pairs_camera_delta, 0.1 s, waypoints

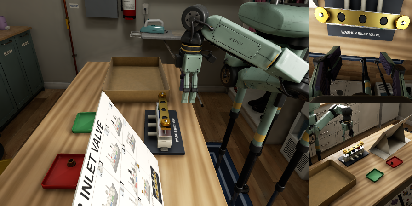R 108 -36 700, -4 86 52, -11 -52 85, 80. Base. Camera 1383, 4 -85 -52

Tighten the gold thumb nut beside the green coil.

done
